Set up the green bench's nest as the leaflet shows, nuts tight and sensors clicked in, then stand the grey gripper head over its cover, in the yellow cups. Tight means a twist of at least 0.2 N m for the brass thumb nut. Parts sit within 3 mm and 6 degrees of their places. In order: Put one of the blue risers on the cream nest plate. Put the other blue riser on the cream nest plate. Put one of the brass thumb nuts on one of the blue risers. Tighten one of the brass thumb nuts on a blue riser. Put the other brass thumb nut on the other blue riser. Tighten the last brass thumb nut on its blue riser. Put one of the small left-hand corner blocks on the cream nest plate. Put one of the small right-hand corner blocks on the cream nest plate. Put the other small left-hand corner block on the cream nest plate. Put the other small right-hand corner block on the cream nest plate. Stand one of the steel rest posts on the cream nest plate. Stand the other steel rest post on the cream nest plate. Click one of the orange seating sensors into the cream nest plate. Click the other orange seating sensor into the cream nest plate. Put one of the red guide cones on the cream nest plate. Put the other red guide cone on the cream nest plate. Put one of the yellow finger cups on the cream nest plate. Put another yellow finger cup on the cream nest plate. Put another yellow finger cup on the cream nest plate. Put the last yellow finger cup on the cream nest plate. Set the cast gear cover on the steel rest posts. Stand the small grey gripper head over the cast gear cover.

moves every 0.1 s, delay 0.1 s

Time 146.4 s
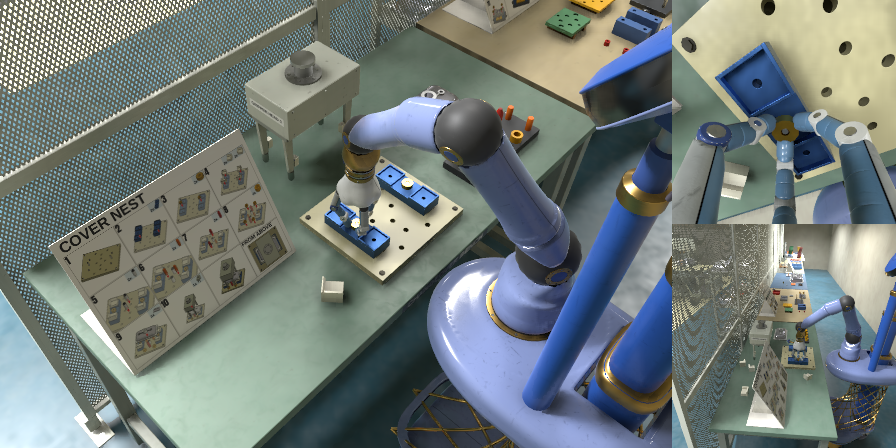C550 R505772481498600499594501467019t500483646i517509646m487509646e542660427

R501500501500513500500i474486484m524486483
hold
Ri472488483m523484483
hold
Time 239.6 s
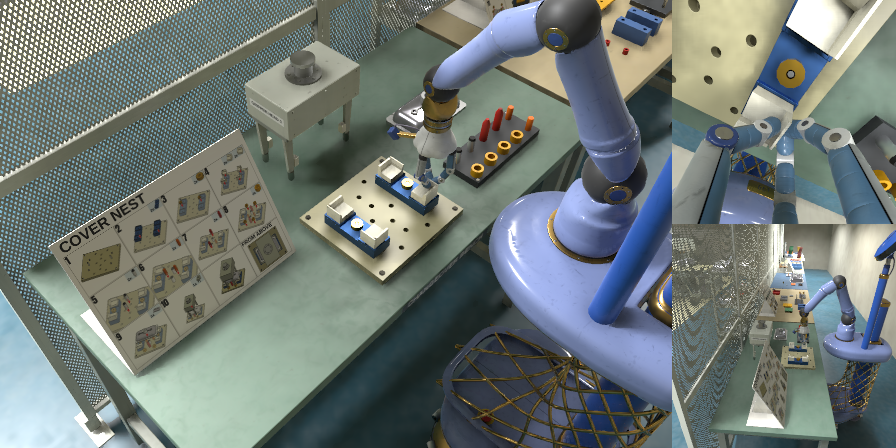C550 R547766508501600491568506573001t500488646i505505645m495505646e584644473

hold
hold
Rt500510495i488492492m513492492
Rt500499500i499500500m501500500
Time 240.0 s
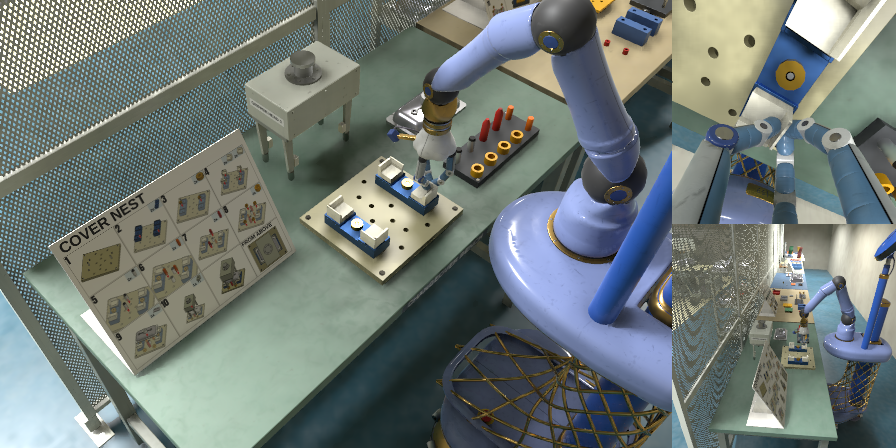C550 R547768508501600491568506573001t500488646i505505645m495505646e583644473

Ri501500500m499500500
R500501500t500499500i501501500m499500500
Rt500499499i501500499m498500499
Rt500498499i502501499m498501499
Rt500490500i509504500m489505499
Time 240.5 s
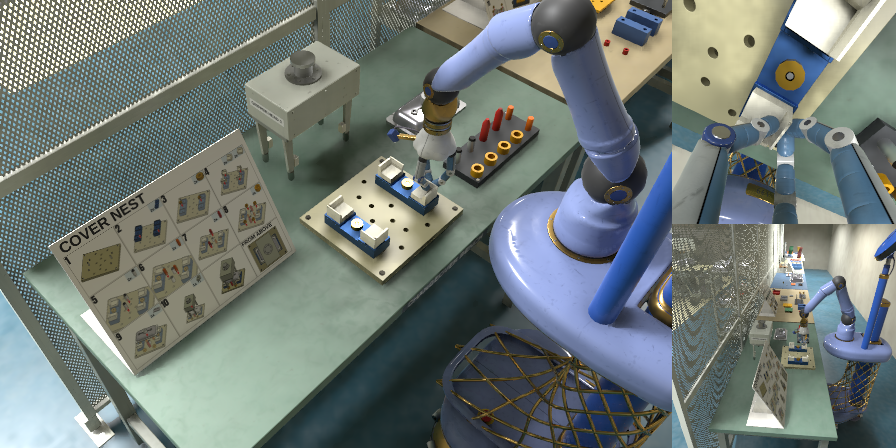C550 R547768508501600491568506573006t500486646i507506646m493506647e583644473

Rt500487501i513506501m485507500
Rt500486501i511504501m489505501
Rt500490501i506502501m495502501
R500494500
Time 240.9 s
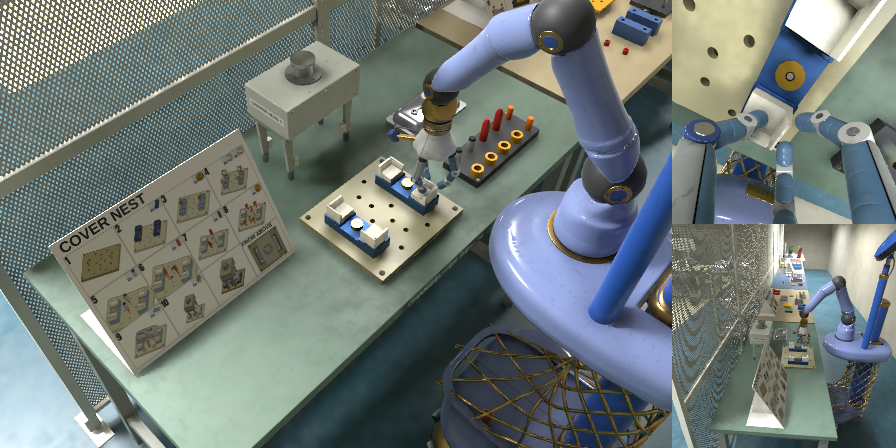C550 R547768508501600491568506573033t500472646i519511646m480512646e583644473

R500484500
R503476504t500504500
R509473512501500500500t500508500
R517478525502501500500
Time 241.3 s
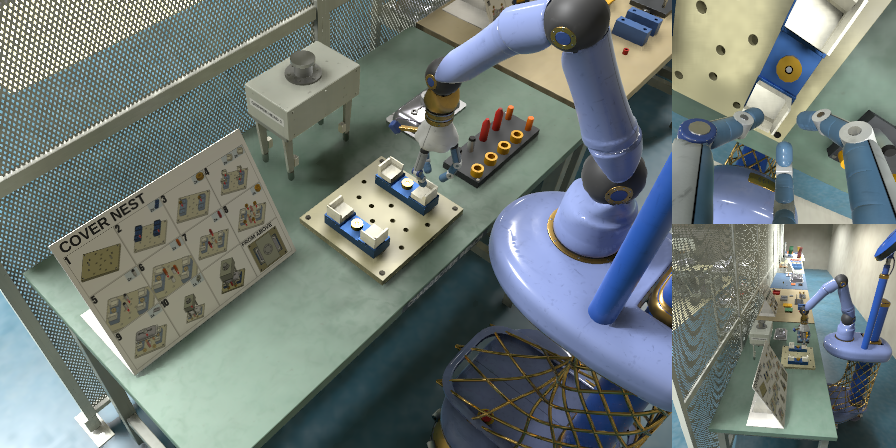C550 R548761509501600491568506573034t500471647i520511647m480512646e587642472

R526487538503501500500
R532496547504501500500t500502500
R533501549505501500500
R529502543504501500500
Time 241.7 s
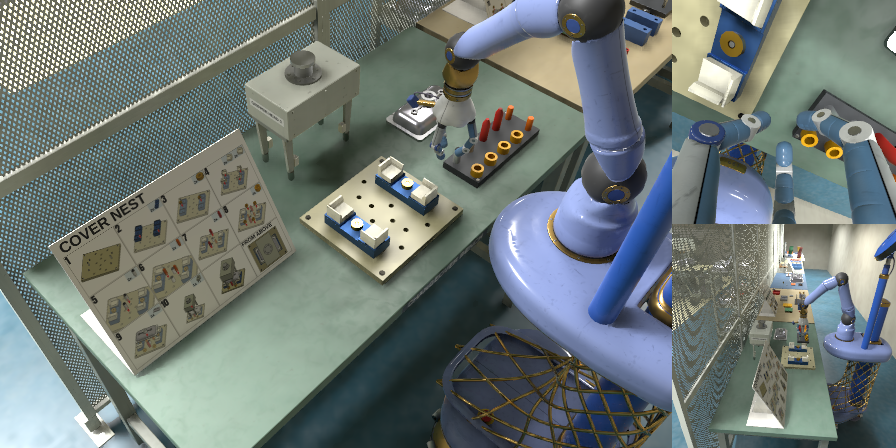C550 R559756525500600496569503572030t500477647i520511647m480512646e593640475

R523502533503500500500
R515502522
R507501511
hold
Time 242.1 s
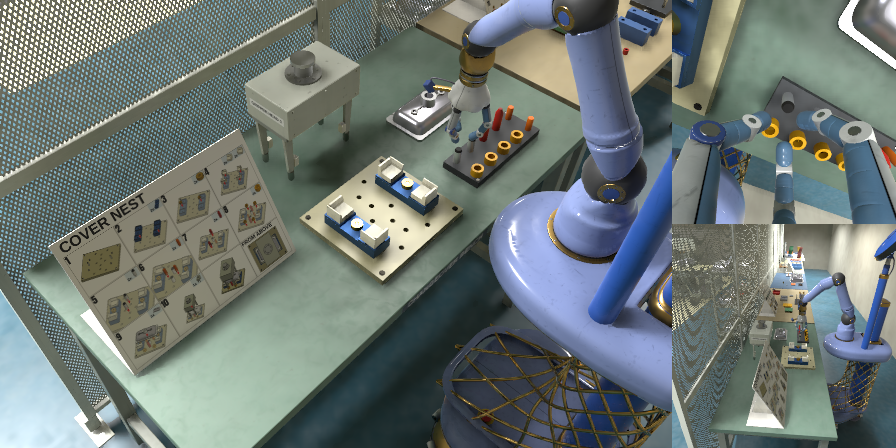C550 R568757538500600499569501572030t500477647i520511647m480512646e592641481

hold
hold
R500510500t500497500i503502500m498501500
R499520501
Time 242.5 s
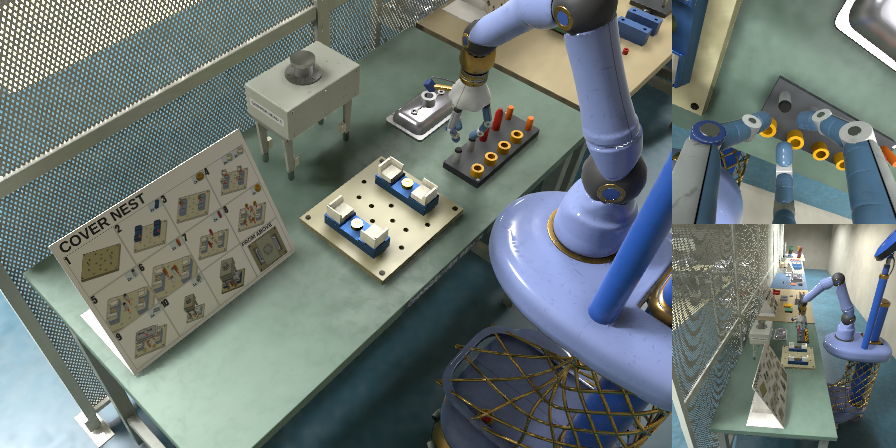C550 R568757538500600500569500572030t500477647i520511647m480512646e592641481

R499527501501500500500m498501500
R499528501
R500523500
R500516500
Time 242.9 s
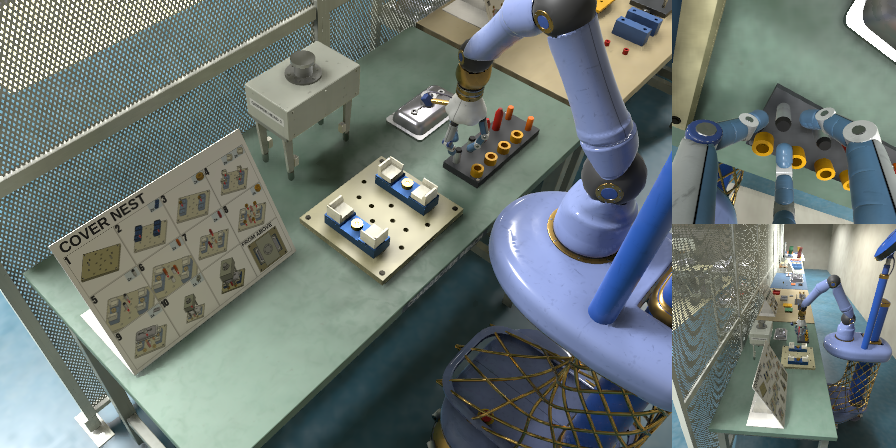C550 R567768539500600500569500572036t500474647i523513647m478513647e586645486

R500509499500500500500
hold
hold
hold
Rt500505500i496497500m504497500
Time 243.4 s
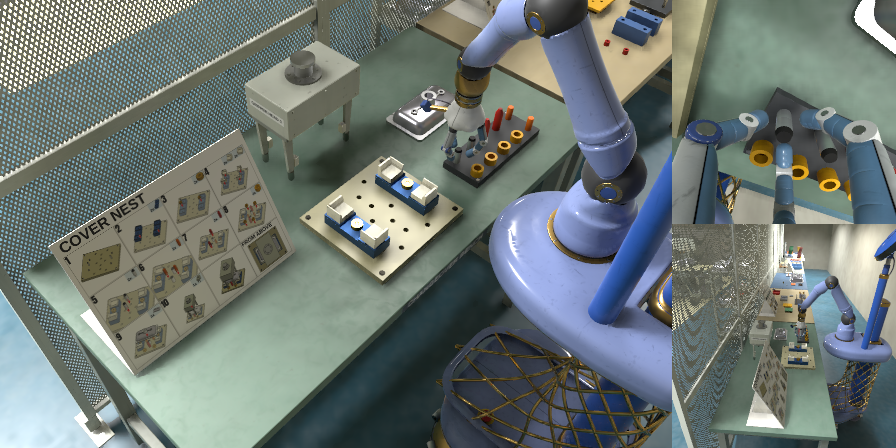C550 R567772538500600500569500572036t500474647i523513647m478513647e584647488

hold
Rt500505500i496498500m504497500
Rt500505500i495498500m504498500
Rt500505500i495498500m504498500
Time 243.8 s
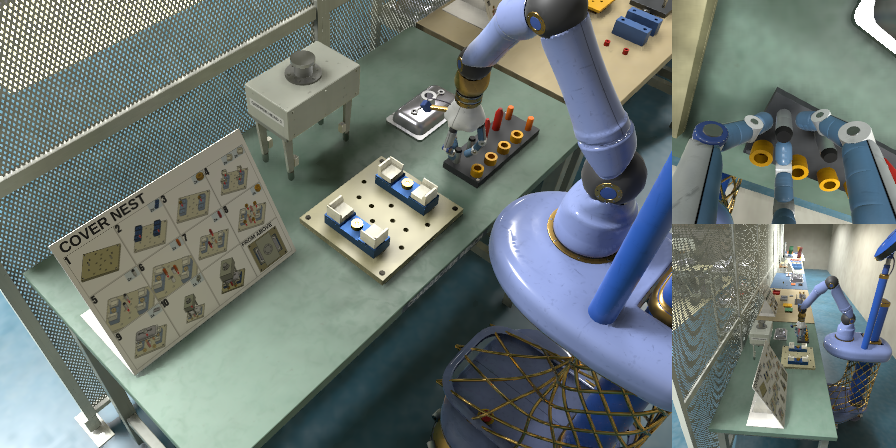C550 R567772538500600500569500572026t500480647i519511647m482510647e584647488

Rt500505500i496497500m505498500
Rt500505500i496497500m505497500
Rt500505500i496497500m505497500
Rt500500499i495497500m501499500
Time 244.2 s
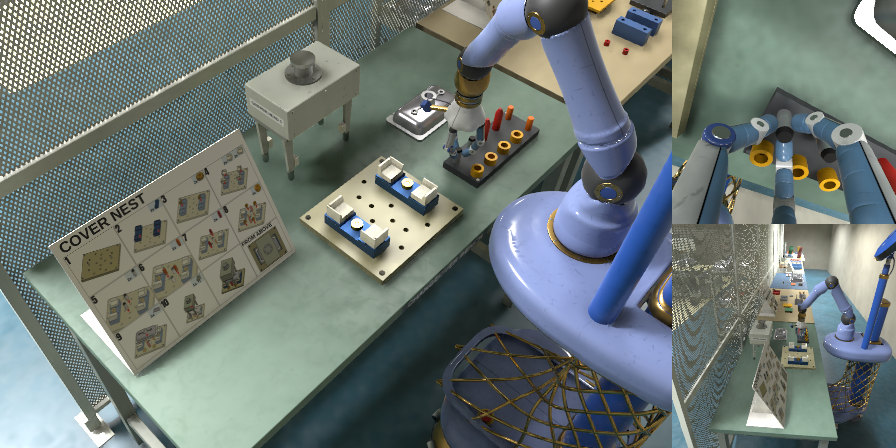C550 R567772538500600500569500572015t500485647i514508647m486508647e584647488

Rt500505497i494496496m507496496
Rt500514493i484491490m517490490
Rt500517491i481490487m520489487
R500497500t500516492
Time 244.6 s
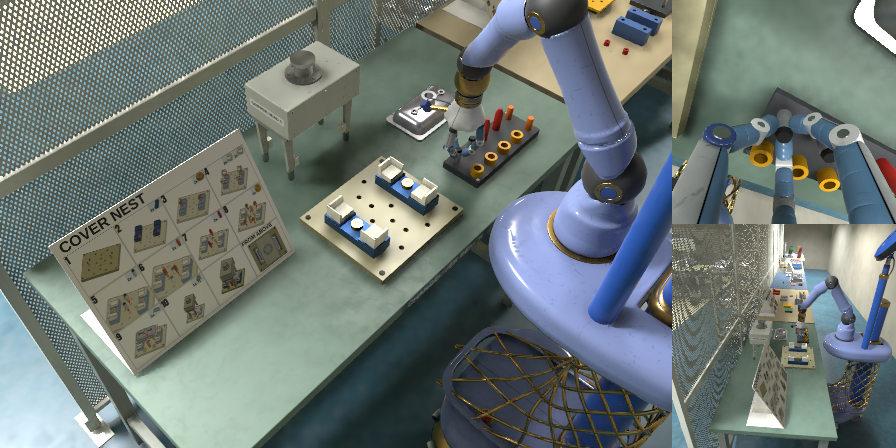C550 R567772538500600500569500572012t500486646i513507646m488507647e584647488

R500491500i482490489
R500486500t500514493m518488488
R500484500
R496477497500499500500t500515492i481489488m520487487
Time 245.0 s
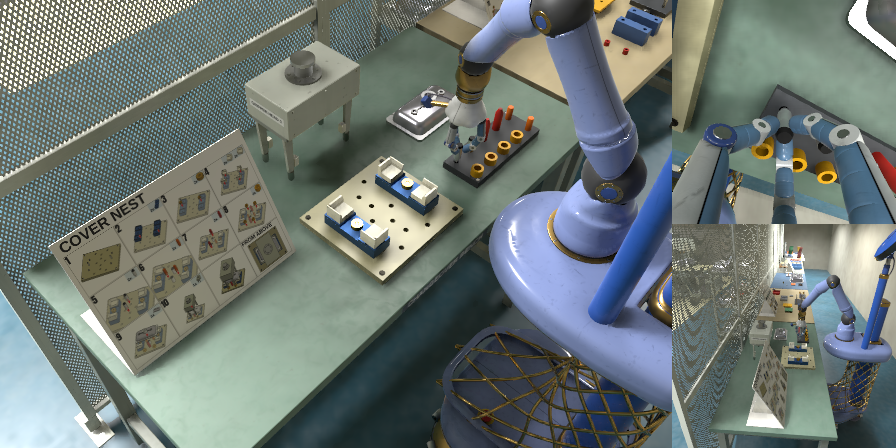C550 R567768538500600500569500572012t500486646i512507646m488508647e586645486

R488466493500496500500t500518490i479488485m522486484
R475464483500493500500t500520489i477486483m524485482
R460473473500489500500t500520488i476486482m525484481
R449484465500486499500
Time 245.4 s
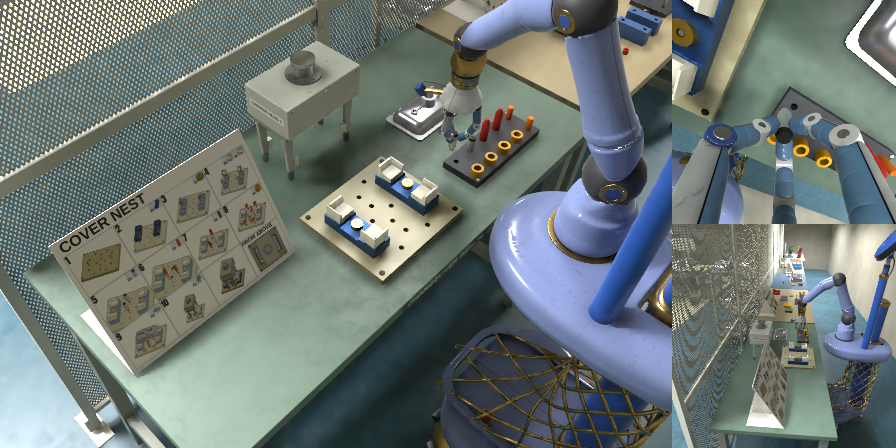C550 R560755534500600501564500577011t500487646i512507646m488507646e592641479

R445493462499484499500
R445498462499483500500
R444500462499482501500
R445505462500483501500
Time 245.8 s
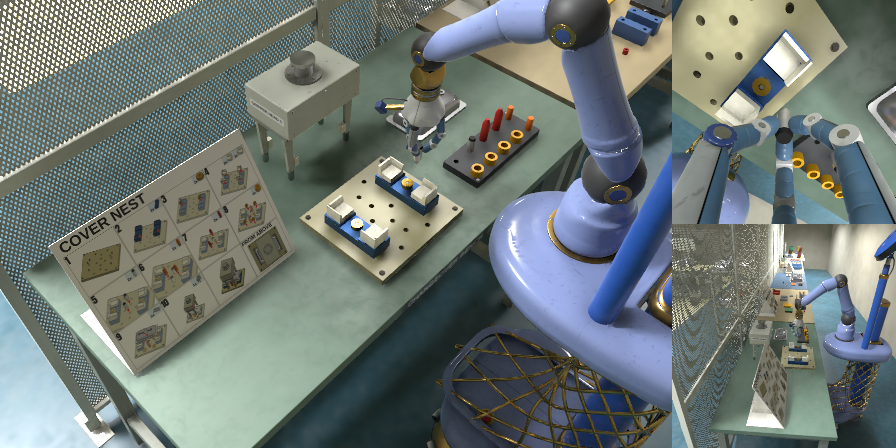C550 R540752520501600500547499588011t500487646i512507646m488507646e587642473

R447512463500485501500
R456521470499489501500e469519490
R470531479499492501500e471520494
R484531489500495501500
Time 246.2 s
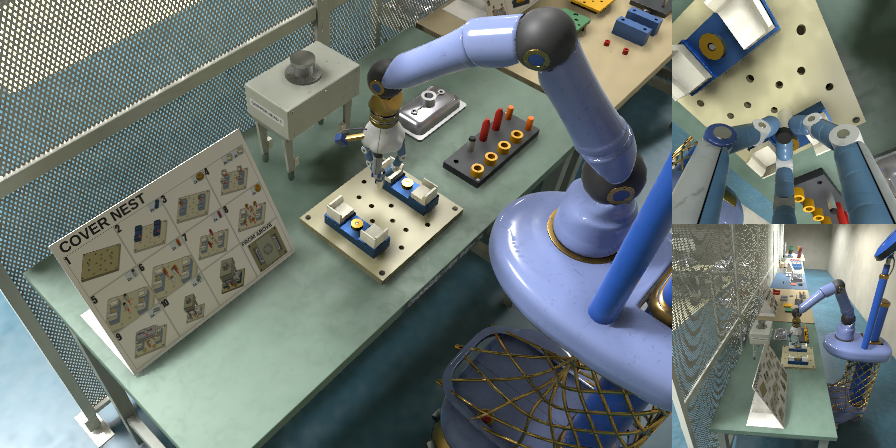C550 R517759503501600500526500597011t500487646i512507646m488507646e576648469

R494521497
R499511500
hold
hold
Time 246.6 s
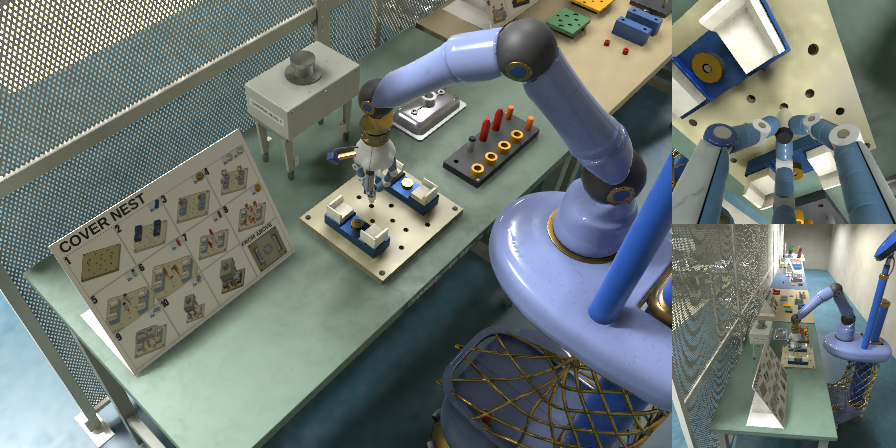C550 R514767501500600500523500597011t500487646i512507646m488507646e569653468

hold
hold
R500503500499500499500
R499506500499500498500
R499508500
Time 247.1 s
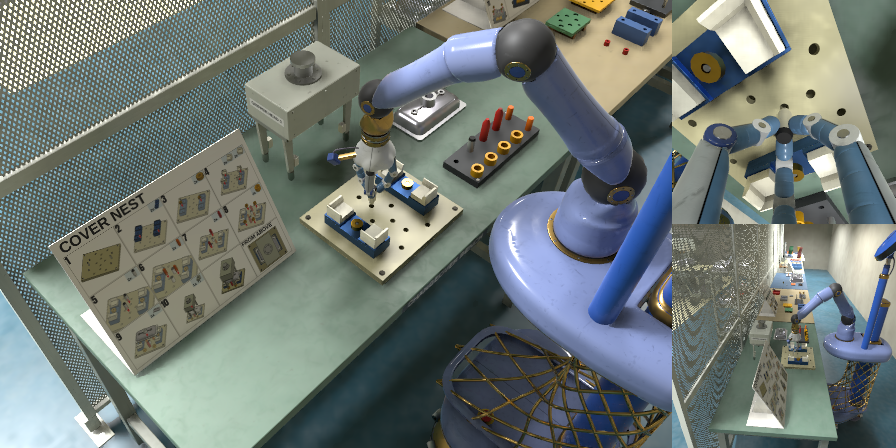C550 R515767501500600500523500597011t500487646i512507646m488507646e569653469

R500508500
R501509500
R500510500
R500507500
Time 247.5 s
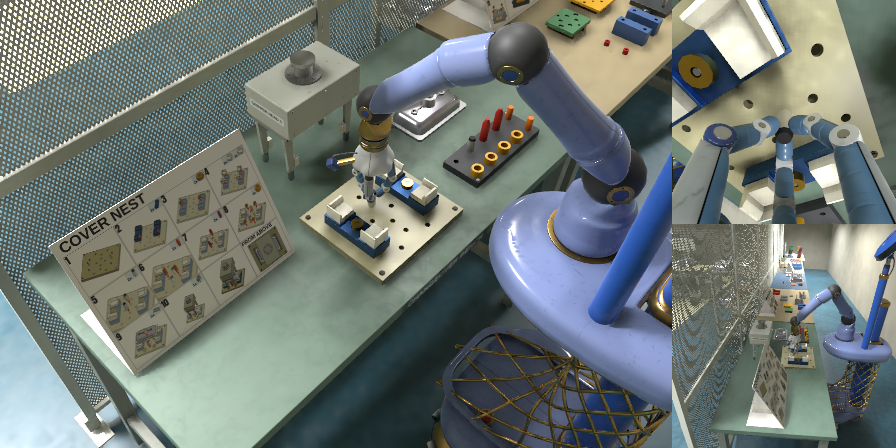C550 R514771501502600500523500597011t500487646i512507646m488507646e567655469

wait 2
Rt500510495i487493493m513491492
Rt500501500i499500500m501500500
Rt500499500i501500500m499500500
Rt500499500i501501500m499501500
Rt500498499i501501499m499501499
Rt500498499i502501499m498501499
